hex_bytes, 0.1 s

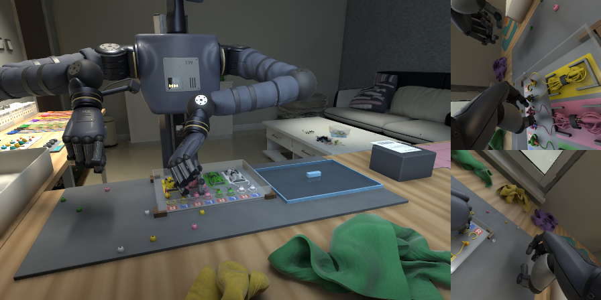R -272 219 550, 0 100 0, 30 0 -95, 11, tips 17 29 106, 17 66 108, 6 43 74, -10 40 66, -21 39 60. L -78 292 592, 36 88 -32, 69 -2 72, 9, tips 15 -30 125, 15 -65 126, 7 -44 69, -9 -40 61, -21 -40 55. Base. Camera 324, -1 30 95, 100 2 0

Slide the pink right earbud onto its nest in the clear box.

7877F3800800800800E2A8008008008008008008008008008008008008008008007D17F87837EB83F7CAD9980080080080880C7F780080080080080080080080D802800800800
